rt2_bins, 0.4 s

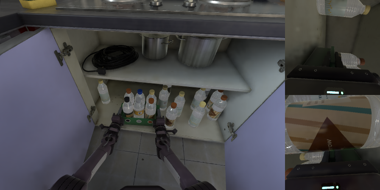R 685 -109 183, 100 1 0, 0 0 -100, 14. L 704 147 182, 99 -16 0, 0 0 100, 14. Base. Head 0 44. Camera 140 0 872, 72 0 -70, 0 -100 0

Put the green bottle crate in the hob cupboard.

0 128 128 125 128 128 128 255 128 128 125 128 127 128 255 128 128 128 128 128
